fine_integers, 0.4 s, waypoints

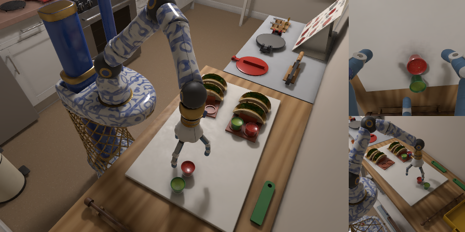R 510 -108 110, 0 -7 -100, 84 -54 4, 128, tips 0 -72 146, 62 36 147, -62 36 147. Base. Camera 715 -507 785, -36 56 -74, 84 55 1
50981,-10841,10962,26974,14813,-480,12793,0,-7204,14622,6247,3642,14650,-6194,3580,14691,0,0,0

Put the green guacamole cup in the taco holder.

53517,-20946,10330,28059,14016,-99,12860,0,-7222,14616,6226,3659,14647,-6230,3590,14683,-7,13,-1
